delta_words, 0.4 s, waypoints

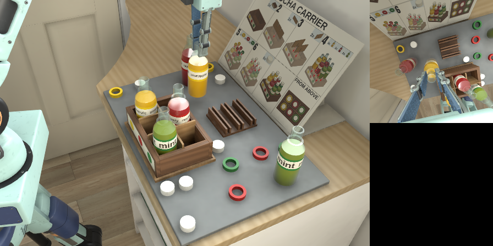R 41 528 872, -1 100 0, 43 0 -90, 25. Base. Camera 738, 0 68 73, 100 0 0

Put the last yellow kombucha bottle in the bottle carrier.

R left 42 up 59 near 47 tipaway 0 close 13
